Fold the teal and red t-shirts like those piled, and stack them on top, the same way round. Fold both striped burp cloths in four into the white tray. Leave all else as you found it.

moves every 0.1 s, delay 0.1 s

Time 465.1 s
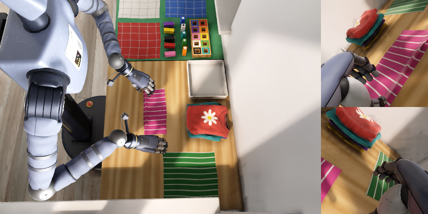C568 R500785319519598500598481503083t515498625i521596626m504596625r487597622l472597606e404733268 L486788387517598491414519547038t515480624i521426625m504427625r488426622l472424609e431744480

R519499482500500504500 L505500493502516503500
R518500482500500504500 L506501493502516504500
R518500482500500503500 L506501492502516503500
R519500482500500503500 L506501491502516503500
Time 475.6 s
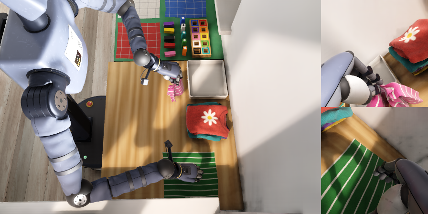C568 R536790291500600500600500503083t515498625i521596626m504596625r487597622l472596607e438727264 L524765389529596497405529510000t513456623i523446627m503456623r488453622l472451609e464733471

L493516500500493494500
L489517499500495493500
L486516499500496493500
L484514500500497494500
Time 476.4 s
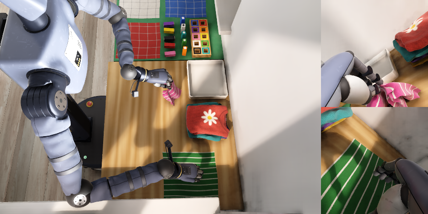C568 R536790291500600500600500503083t515498625i521596626m504596625r487597622l472596607e438727264 L515777389544590502410544497000t513456623i523446627m503456623r488453622l472451609e453742467

L480507499500500496500e489506500
L480507500500500497500e489505500
L481508500500500497500
L482508500500500496500
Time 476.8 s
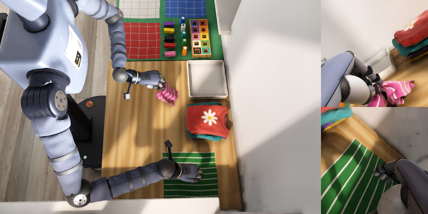C568 R536790291500600500600500503083t515498625i521596626m504596625r487597622l472596607e438727264 L507780389549587502413549497000t513456623i523446627m503456623r488453622l472451609e448745468

L482510500500500496500
L483511500500500497500
L484513500500500497500
L485513500500500497500
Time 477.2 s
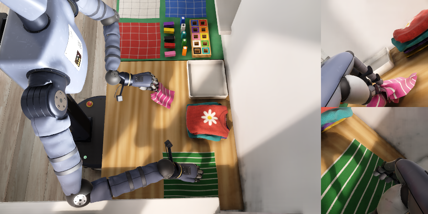C568 R536790291500600500600500503083t515498625i521596626m504596625r487597622l472596607e438727264 L499784389554584501416554497000t513456623i523446627m503456623r488453622l472451609e443747468

L485513499500500497500e493504497
L485513499e494503497
L485512500500500499500e493504497
L485512500e491504497
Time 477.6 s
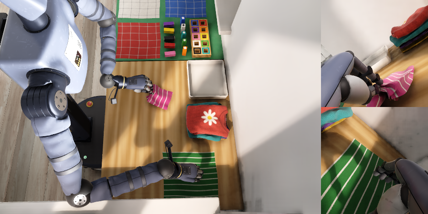C568 R536790291500600500600500503083t515498625i521596626m504596625r487597622l472596607e438727264 L493789388557582501418557498000t513456623i523446627m503456623r488453622l472451609e439749467

L485511500500500499500e491504497
L486511500e492503497
L486512500e492503497
L487511500
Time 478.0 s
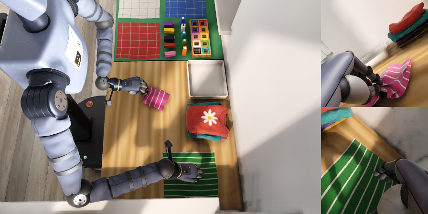C568 R536790291500600500600500503083t515498625i521596626m504596625r487597622l472596607e438727264 L487794388558581502419558497000t513456623i523446627m503456623r488453622l472451609e436750466

L492507500500500499500
hold
hold
hold
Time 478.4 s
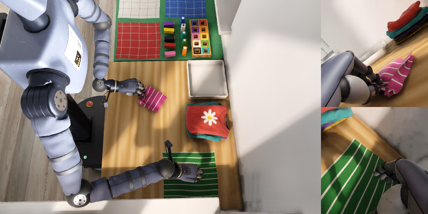C568 R536790291500600500600500503083t515498625i521596626m504596625r487597622l472596607e438727264 L483797388559581502420559498000t513456623i523446627m503456623r488453622l472451609e434751465

L500500500500500501500t506470485
L500499500500500502500t505478490i497517493m501501499r499496500l500496501
L500499500500501503500t503498497i498501498m501488501r498484503l499487501
L500498500500502503500t502517501i498493498m500481503r499481501l499480501
